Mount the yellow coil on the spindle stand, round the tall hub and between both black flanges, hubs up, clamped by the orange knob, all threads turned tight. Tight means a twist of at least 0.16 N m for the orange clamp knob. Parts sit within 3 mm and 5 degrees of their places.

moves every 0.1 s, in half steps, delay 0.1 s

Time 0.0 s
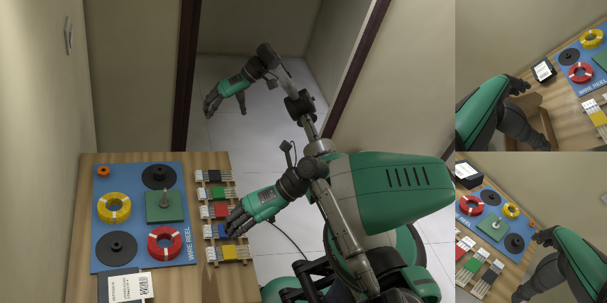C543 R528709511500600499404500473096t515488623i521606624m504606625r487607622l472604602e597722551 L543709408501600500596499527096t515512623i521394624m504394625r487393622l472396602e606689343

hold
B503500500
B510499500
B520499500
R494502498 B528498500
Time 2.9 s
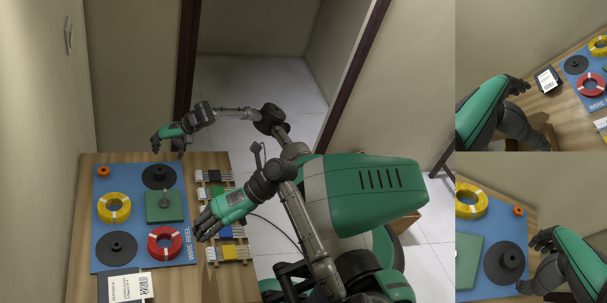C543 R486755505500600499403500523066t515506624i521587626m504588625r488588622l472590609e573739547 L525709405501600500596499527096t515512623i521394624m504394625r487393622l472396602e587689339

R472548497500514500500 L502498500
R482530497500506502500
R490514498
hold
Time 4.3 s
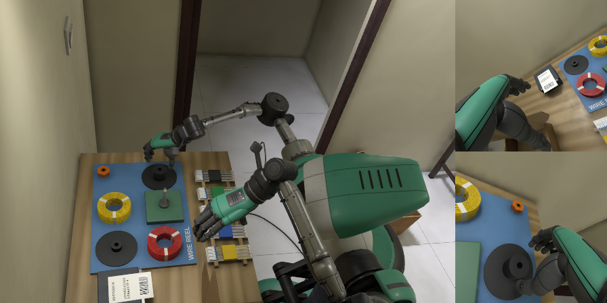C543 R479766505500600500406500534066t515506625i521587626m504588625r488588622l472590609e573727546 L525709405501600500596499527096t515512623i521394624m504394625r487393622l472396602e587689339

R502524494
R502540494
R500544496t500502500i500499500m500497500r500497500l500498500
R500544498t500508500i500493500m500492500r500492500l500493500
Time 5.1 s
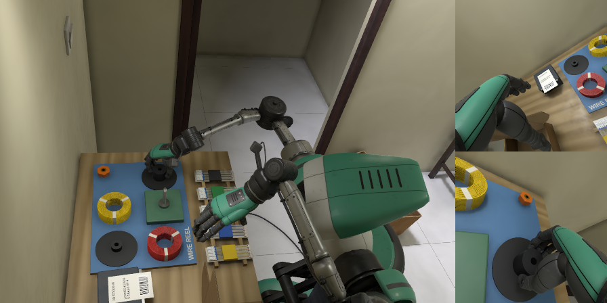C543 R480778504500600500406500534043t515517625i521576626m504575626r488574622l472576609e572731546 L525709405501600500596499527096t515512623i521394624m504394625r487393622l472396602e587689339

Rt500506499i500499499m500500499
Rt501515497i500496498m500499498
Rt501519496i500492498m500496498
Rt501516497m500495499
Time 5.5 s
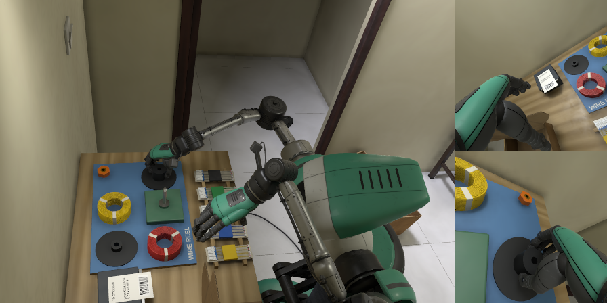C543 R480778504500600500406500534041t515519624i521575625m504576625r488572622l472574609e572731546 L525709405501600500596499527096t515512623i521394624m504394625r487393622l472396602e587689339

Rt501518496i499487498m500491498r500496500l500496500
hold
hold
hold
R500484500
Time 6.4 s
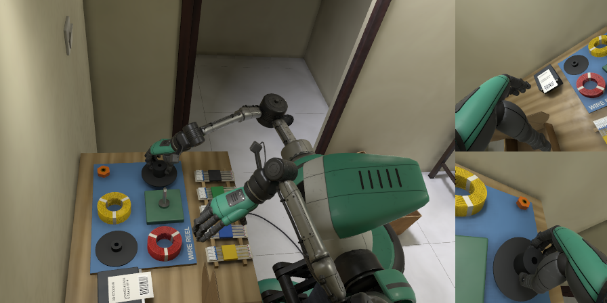C543 R480770503500600500406500533040t515519624i521574625m503575625r488568622l472570609e572728546 L525709405501600500596499527096t515512623i521394624m504394625r487393622l472396602e587689339

R509400462500484500500
R513402448500482500500
R516412434500482500500
R522444413500484498500
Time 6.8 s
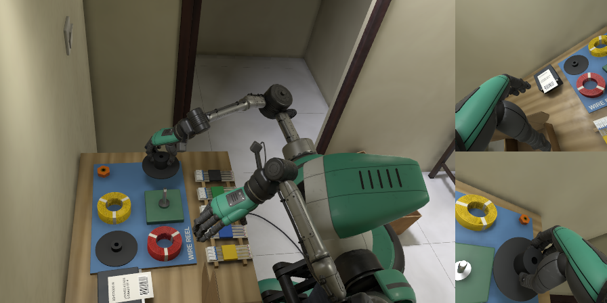C543 R482752495500600500403500523040t515519624i521574625m503575625r488568622l472570609e572716543 L525709405501600500596499527096t515512623i521394624m504394625r487393622l472396602e587689339

R523474401500484498500
R523504405500484500500
R520516419498488500500
R514518444498492500500
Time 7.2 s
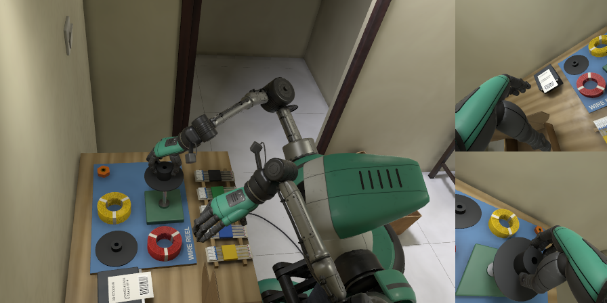C543 R485747478500600501401500513040t515519624i521574625m503575625r488568622l472570609e570704536 L525709404501600500596499527096t515512623i521394624m504394625r487393622l472396602e587689339

R509512464
R506508484
hold
hold
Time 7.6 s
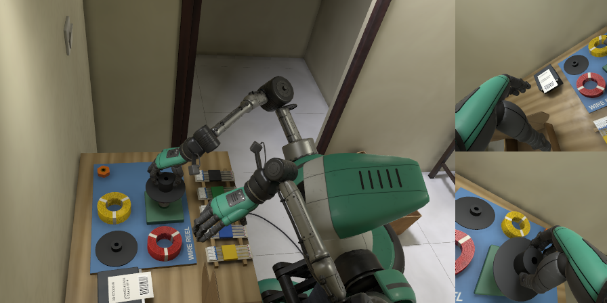C543 R488750470500600500400500510040t515519624i521574625m503575625r488568622l472570609e568701532 L525709405501600500596499527096t515512623i521394624m504394625r487393622l472396602e587689339

hold
hold
R498504504
R496510506
R496516506
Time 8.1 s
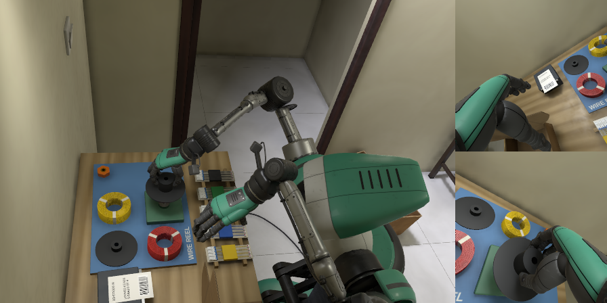C543 R488750470500600500400500510040t515519624i521574625m503575625r488568622l472570609e568701533 L525709405501600500596499527096t515512623i521394624m504394625r487393622l472396602e587689339

R498520502
R500530500
R502542500
R500552500
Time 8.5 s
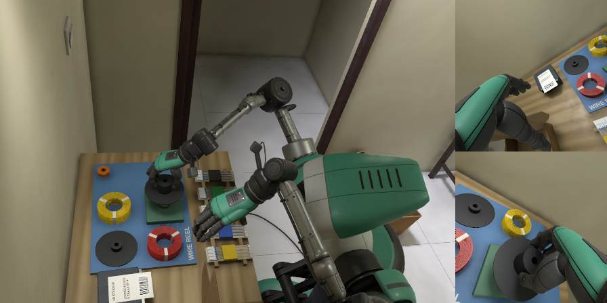C543 R487754471500600500400500510040t515519624i521574625m503575625r488568622l472570609e567702533 L525709405501600500596499527096t515512623i521394624m504394625r487393622l472396602e587689339

R500556502
R500552500
R500544500
R500532500
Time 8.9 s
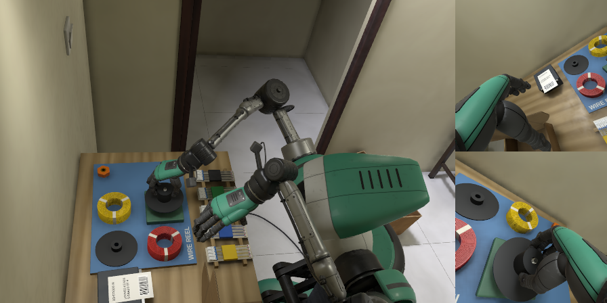C543 R487765471500600500400500510040t515519624i521574625m503574625r488568622l472570609e566705534 L525709405501600500596499527096t515512623i521394624m504394625r487393622l472396602e587689339

R500520500
R500510500t500519496i500489498m501493499
hold
hold
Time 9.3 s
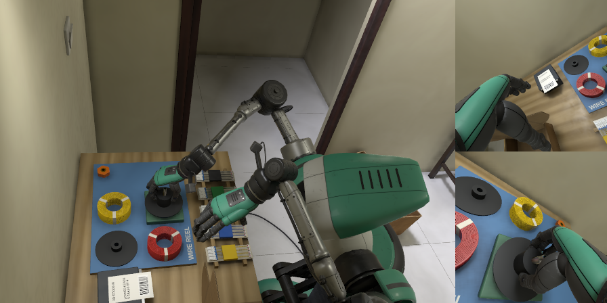C543 R487770471500600500400500510040t515519624i521574625m504574625r488568622l472570609e565706534 L525709405501600500596499527096t515512623i521394624m504394625r487393622l472396602e587689339

hold
Ri499490498
Rt500511499i499500499m500497499r500501500
Rt501488502i500519498m500508499r500510501l499505500
Rt502463495i500540491m500535494r499533498l498519498
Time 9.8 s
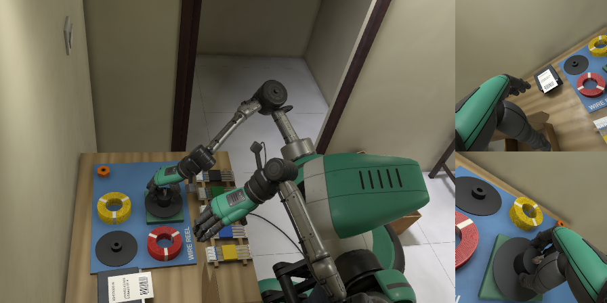C543 R487770471500600500400500510041t515519624i521574625m504574625r488568622l472570609e565706534 L525709405501600500596499527096t515512623i521394624m504394625r487393622l472396602e587689339

Rt502451486i500549484m500546489r500545492l496534492
Rt500462484i500533486m500540486r500546484l498543480
Rt498479486i500514492l499530481
Rt499492492i500506496m500509494l502515487
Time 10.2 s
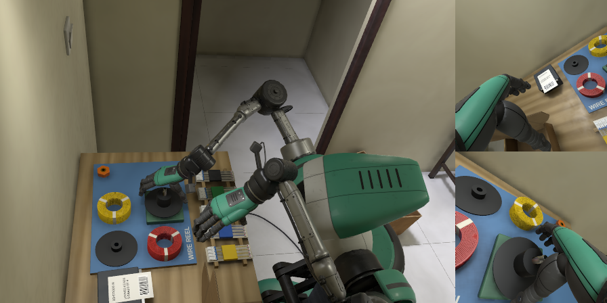C543 R487770471500600500400500510096t517477618i521620614m504614618r487608618l469598605e565706534 L525709405501600500596499527096t515512623i521394624m504394625r487393622l472396602e587689339

Rm500505496r500506495l501508491
R500496500t500503502i500497502m500498502r500497503l502500500
R500486500t500504504i500494505m500496504r500495504
R500470500t500504504
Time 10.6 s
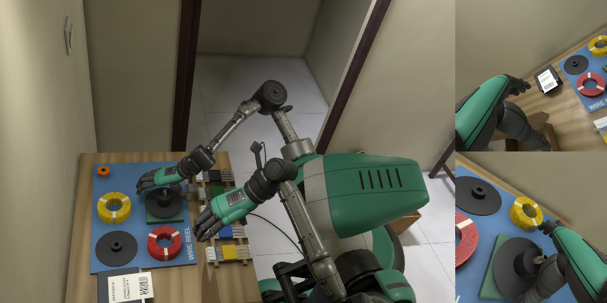C543 R487770471500600500400500510096t515465607i521628608m504629609r487629606l470623586e565706534 L525709405501600500596499527096t515512623i521394624m504394625r487393622l472396602e587689339

R498446500i500500499m501500500
R488428496t500505504i500498501m500499501
R458428487500506500500t500502501i500501500m500499500
R423442478500512502500t500503501i500497502m500498501
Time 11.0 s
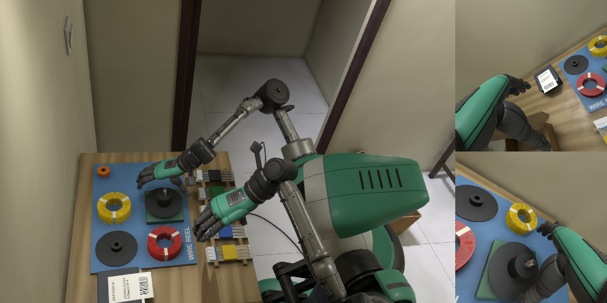C543 R486761471500600500400500510096t515470612i521624611m504625613r487624610l471620589e566703533 L525709405501600500596499527096t515512623i521394624m504394625r487393622l472396602e587689339

R399466473500516502500t500499499i500499501m500499501
R393486469500516504500t500502501i500498501
R397516471500516504500t500507504i500496502m500498500e426510428
R407542473500516504500t500514507i500492503m500496501e420544444
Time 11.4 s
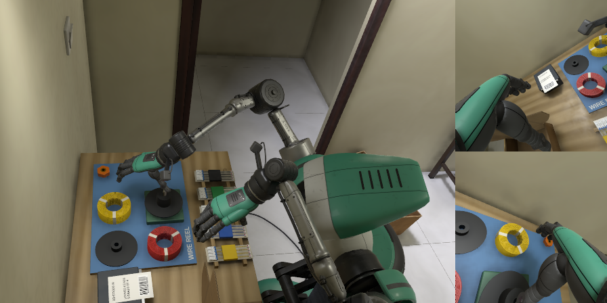C543 R468753466500600500402500519096t516471613i521622613m504624614r487624610l471620589e556695518 L525709404501600500596499527096t515512623i521394624m504394625r487393622l472396602e587689339

R425564482500516504500t500512506i500494503e429560462
R444566488500514504500t500508504i500496502e447556473
R464552493500510504500t500487494i500507497m500503500e466544485
R480534495e480528491
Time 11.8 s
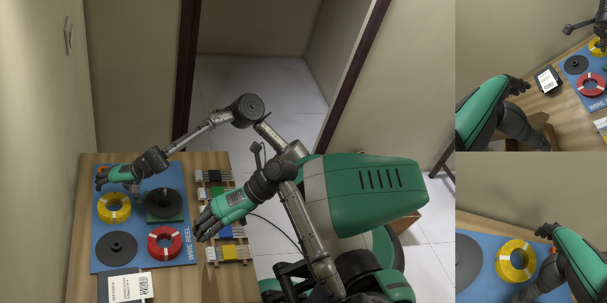C543 R454761462499600501404498528096t516485620i521615616m504620615r487624610l471620589e543704509 L525709405501600500596499527096t515512623i521394624m504394625r487393622l472396602e587689339

R490516498e494512498
R496506500e496508500
Re500502502
hold
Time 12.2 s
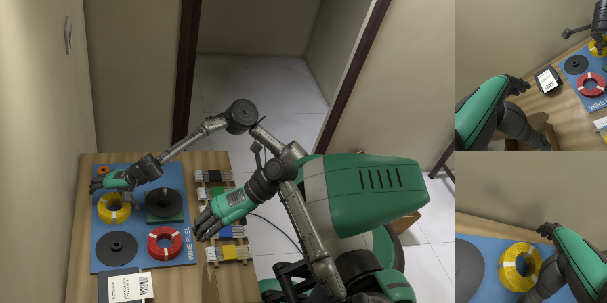C543 R449767461497600501405497531096t515471613i521622613m504623615r487624610l471620589e540708507 L525708405501600500596500527096t515512623i521394624m504394625r487393622l472396602e587689339

hold
R502508502
R502518504
R500532506
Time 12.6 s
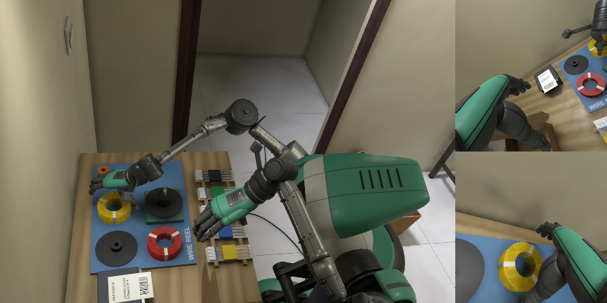C543 R450768461497600501405497531096t515470613i521622613m504623615r487624610l471620589e540708508 L525709405501600500596499527096t515512623i521394624m504394625r487393622l472396602e587689339

R500538506
R500542504
R502540500
R500532498
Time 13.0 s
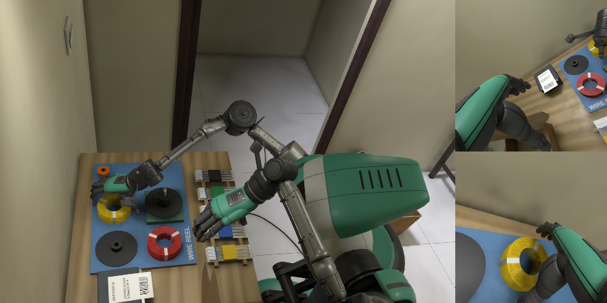C543 R450775463497600501405497531096t515470613i521622613m504623615r487624610l471620589e539711508 L525709405501600500596499527096t515512623i521394624m504394625r487393622l472396602e587689339

R500524500
R500512500
hold
hold
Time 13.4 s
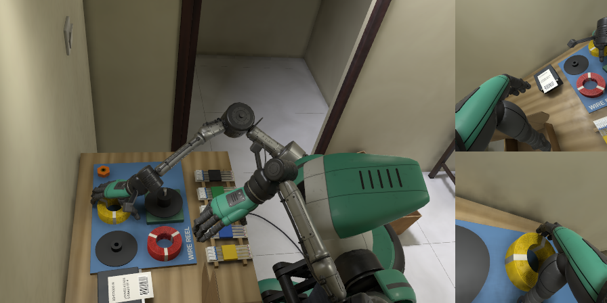C543 R450780462497600501405497531096t515470613i521622613m504623615r487624610l471620589e538712508 L525709405501600500596499527096t515512623i521394624m504394625r487393622l472396602e587689339

Rt500503501i500498501m500497502r500498502l500499501
Rt500507504i500493505m500491506r500492506l501494506
Rt500511507i500490508m500488508r500488508l501491508
Rt500508505i500490507m500488507r500488508l501490508
Rt500505503i500488507m500488505r500488506l500489508
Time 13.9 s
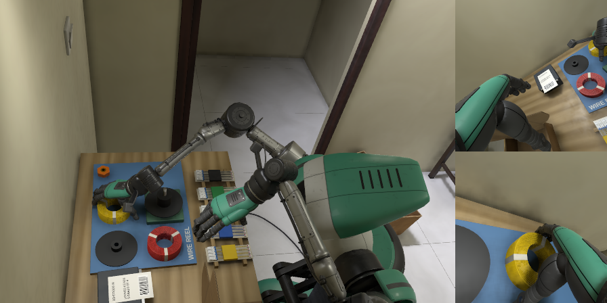C543 R450780462497600501405497531096t515475616i521618616m504617619r487619614l471616593e538712508 L525709405501600500596499527096t515512623i521394624m504394625r487393622l472396602e587689339

Rt500503502i500499500m500498501r500490503l500491507
Rt500505503i500501499m500503499r500495501l500496503
Rt500506503i500500499r500497500l500497502
Rt500507503i500500499m500502499r500499500
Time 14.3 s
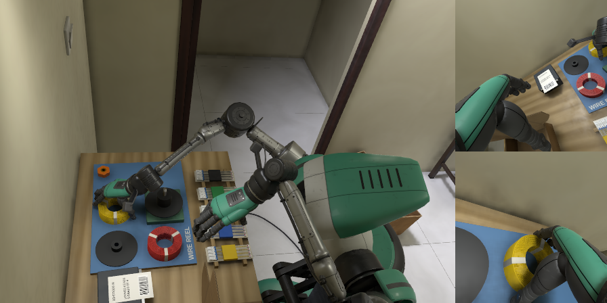C543 R449780463497600501405496531096t515484621i521614620m504609624r487603621l472603603e538712508 L525709405501600500596499527096t515512623i521394624m504394625r487393622l472396602e587689339

R504504500t500508503i500491504m500497501
Rt500525505i499479508m500492502r500497501
Rt501542504i499470508m500488502r500494501
Rt501548502i499469508m500488501r501492502
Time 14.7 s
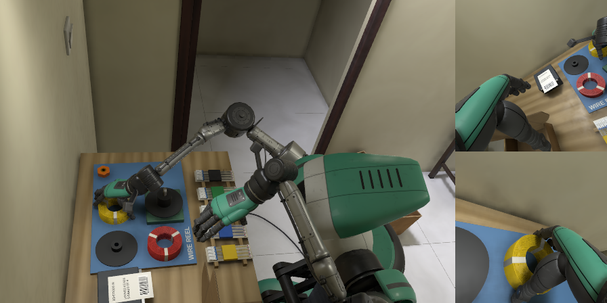C543 R449780462497600501405496531096t515488623i521613621m504608624r487603621l472602604e538712508 L525709405501600500596499527096t515512623i521394624m504394625r487393622l472396602e587689339

Rt500543501i499470507m500487501r501491502
Ri499469507r501490502
Ri499468507r501491501
Rm501487501
hold
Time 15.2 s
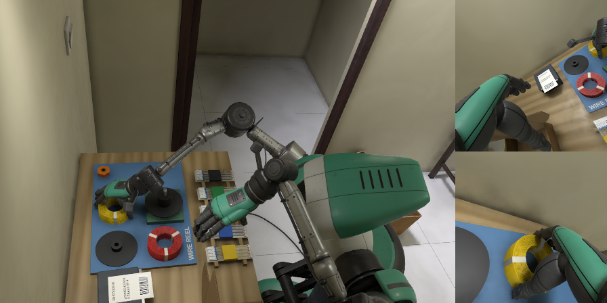C543 R449779462496600501405496531096t516494624i521611622m504607624r487603622l472602604e538712508 L525709405501600500596499527096t515512623i521394624m504394625r487393622l472396602e587689339

Ri499471506
hold
R502498502
R502486502
R510464502
R522438503498496500500t499541500i498473506r501490502
R538414507500490502500
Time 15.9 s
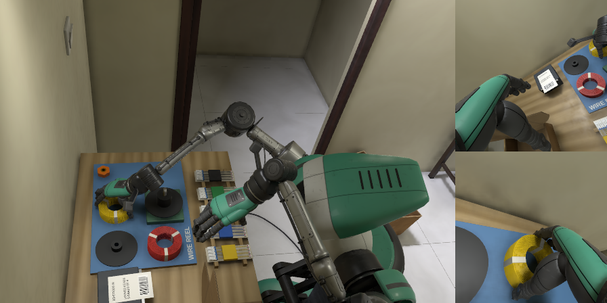C543 R450778463497600501405497531096t516493624i522609623m504607624r487603622l472602604e539711509 L525709405501600500596499527096t515512623i521394624m504394625r487393622l472396602e587689339

R550400513500488500500
R560396512500486500500
R568402514500486500500
R582420516502486500500
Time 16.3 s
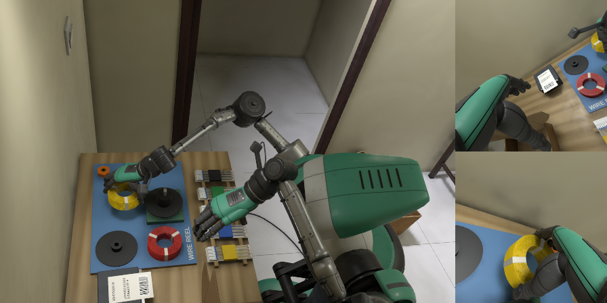C543 R459760464496600500403496524096t516494624i521609623m504607624r487602622l472602604e547706517 L525708405501600500596499527096t515512623i521394624m504394625r487393622l472396602e588689339

R595442521502486498500e554514567
R605466523500486498500
R607486525500486498500
R587512518500486498500
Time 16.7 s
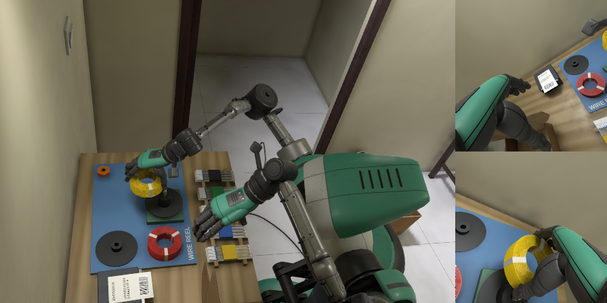C543 R477749468496600500401496515096t515494624i521609623m504607624r487602622l472602604e558708530 L525709404501600500596499527096t515512623i521394624m504394625r487393622l472396602e588689339

R548542511502488498500
R514554504502492498500
R502546500
R500524498500498500500
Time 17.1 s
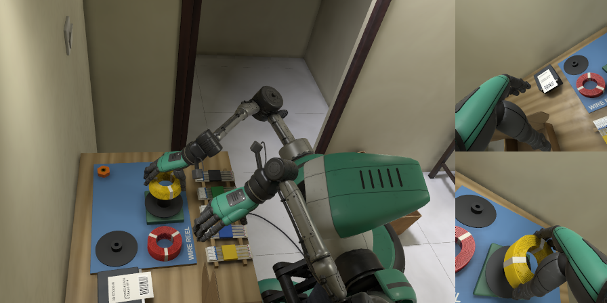C543 R488754470496600500400496507096t515494624i521609623m504607624r487602622l472602604e563716538 L525708405501600500596499527096t515512623i521394624m504394625r487393622l472396602e588689339

R502508500
R502498500t498540501i499474506m501486501
hold
hold
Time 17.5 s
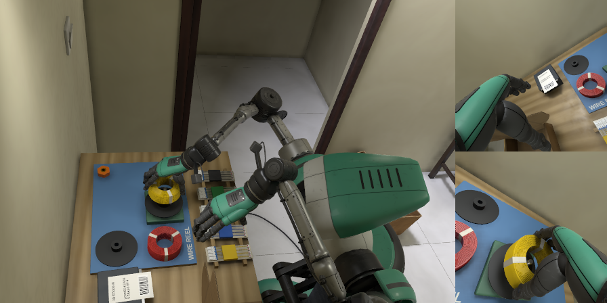C543 R488759470497600500400497506096t515494624i521609623m504607624r487602622l472602604e563718539 L525708405501600500596499527096t515512623i521394624m504394625r487393622l472396602e588689339

R500502496
R502510494
R502514496
R502516498t501541501i498475506
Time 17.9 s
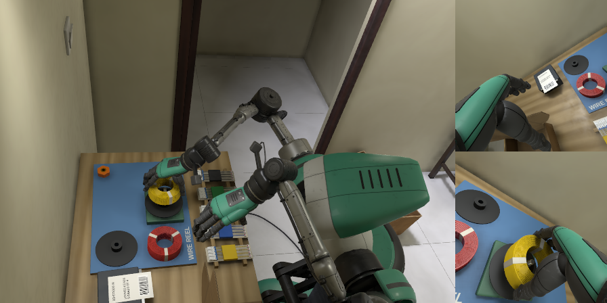C543 R488760470497600500400497506096t514493624i522609623m504607624r487602622l472602604e563717538 L525709405501600500596499527096t515512623i521394624m504394625r487393622l472396602e587689339

R500520500
R502526500
R502530500
R502532500
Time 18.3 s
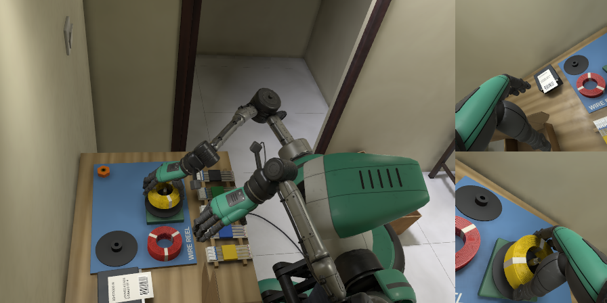C543 R488765470497600500400497506096t514493624i522610623m504607624r487602622l472602604e563719539 L525709405501600500596499527096t515512623i521394624m504394625r487393622l472396602e587689339

R500526500
R502516500
R502504500
R502500500t502540501
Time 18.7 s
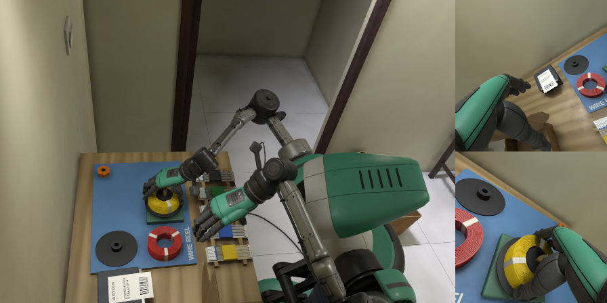C543 R488771469497600500400497506096t514493624i522610623m504607624r487602622l472602604e562720539 L525709405501600500596499527096t515512623i521394624m504394625r487393622l472396602e587689339

hold
hold
hold
R502502500t500520503i499487504m500493501r500495501
Rt499500500i500499500m500499500r500500501
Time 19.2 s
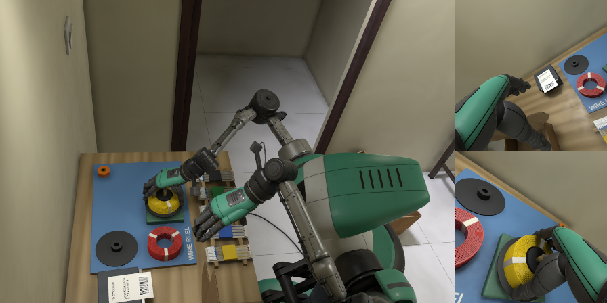C543 R488771469496600500400496506096t516493624i522610622m504606624r487602622l472602604e562720539 L525709405501600500596499527096t515512623i521394624m504394625r487393622l472396602e587689339

Rt500499500i500501500m500501500r500501500l500501500
Ri500501499m500501499r500501500l500502499
Rt500500501i500501499m500502498r500502500
Rt500499500i500502499m500503498r500503499l500503498
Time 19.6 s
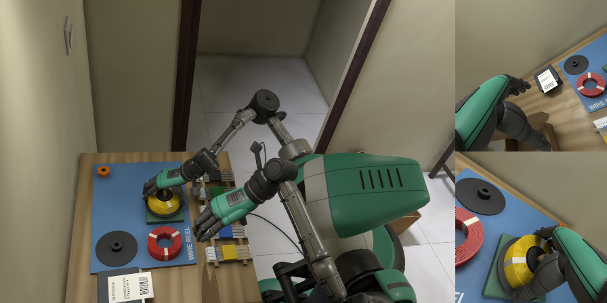C543 R488771469496600500400496506096t515489623i522612621m504609623r487604622l472602603e562720539 L525709405501600500596499527096t515512623i521394624m504394625r487393622l472396602e587689339

Rt500492497i500507495m500510494r500509496l501505497
Rt500485492i499510492m500513492r500514492l501509493
Rt498484490m500511493l499513490
Rt498492494i500503498m500504497r500507495l499510492
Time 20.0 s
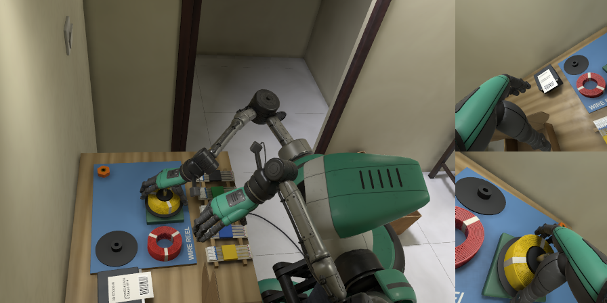C543 R488772469497600500400497506096t515477618i521620615m504620616r487616617l473609599e562720539 L525709405501600500596499527096t515512623i521394624m504394625r487393622l472396602e587689339

R500498500t500499499i500498502m500499501
R500496500t501502501
R500486500i500498501m500498502
R500472500t500503501i500496502m500498501r501497502l500497503
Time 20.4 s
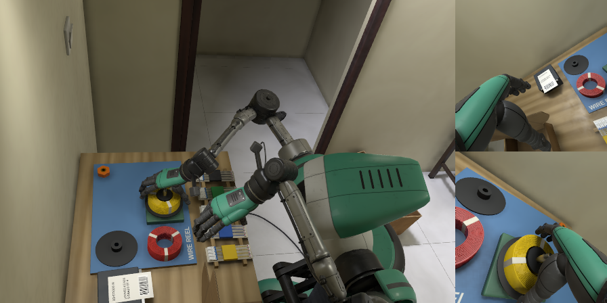C543 R488771469497600500400497506096t515473615i521620616m504621616r487620613l472617593e562720539 L525709405501600500596499527096t515512623i521394624m504394625r487393622l472396602e587689339

R500448496t500508505i500491506m500493505r501492506l500491507
R494434490500498500500t500512507i500489508m500488508r500488507l500488509
R473444465500492500500i500488506m500488507r500487506l500490507e477460469
R452468435500484498500i500487504m500487504r500487503l500491506e454450443
